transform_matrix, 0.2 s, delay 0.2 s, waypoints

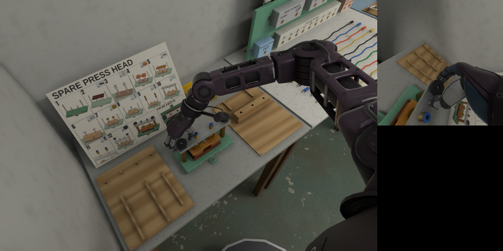R 457 -244 130, -1 -1 -100, 50 86 -2, 45, tips 13 11 105, 20 68 105, 5 68 105, -8 34 55, -18 33 49. Base. Camera 245 63 741, 30 -50 -81, -90 -44 -6
matrix: -0.863 0.505 -0.007 0.457 0.505 0.863 -0.014 -0.244 -0.001 -0.016 -1.000 0.130; gripper: 0.045; thumb: 0.013 0.011 0.105; index: 0.020 0.068 0.105; middle: 0.005 0.068 0.105; ring: -0.008 0.034 0.055; little: -0.018 0.033 0.049
base: 0.000 0.000 0.000

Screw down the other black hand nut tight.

matrix: -0.992 0.123 -0.004 0.458 0.123 0.992 -0.006 -0.243 0.003 -0.006 -1.000 0.131; thumb: 0.013 0.010 0.105; index: 0.020 0.067 0.105; ring: -0.008 0.034 0.056
